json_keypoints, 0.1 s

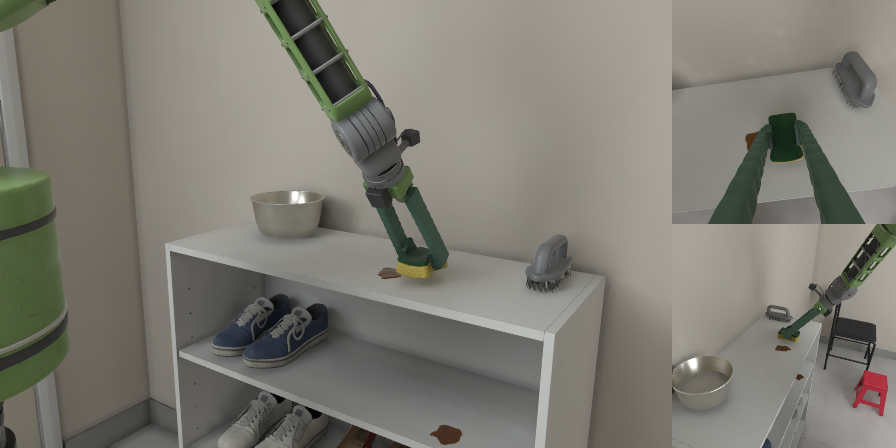R 238 -760 915, 45 -46 -77, -71 -71 0, 41. Camera -798 -425 1224, 96 -16 -23, -16 -99 0
{"arm": {"points": [183.2, -705.2, 1006.4, 259.1, -738.5, 914.5, 215.9, -781.7, 914.7]}}

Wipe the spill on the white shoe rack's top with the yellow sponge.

{"arm": {"points": [190.1, -698.2, 988.6, 265.6, -731.4, 896.7, 224.3, -773.1, 896.6]}}
